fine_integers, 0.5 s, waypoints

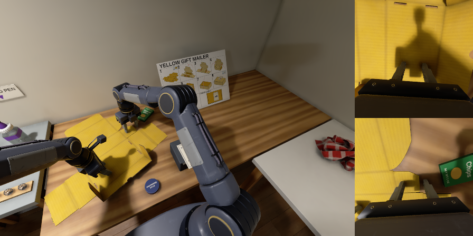R 609 -33 15, -3 8 -100, 35 -93 -8, 50. L 431 122 17, 8 -21 -97, -94 -35 0, 44. Base. Camera 43 -34 634, 62 -29 -73, -43 -90 0
60864,-3301,1492,-30103,-5471,212,5047,43099,12211,1655,24610,-17126,2908,4414,0,0,0

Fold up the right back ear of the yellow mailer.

60318,-1861,1388,-30053,-5489,266,4967,42808,12190,391,24563,-17176,2809,4426,12,-8,1
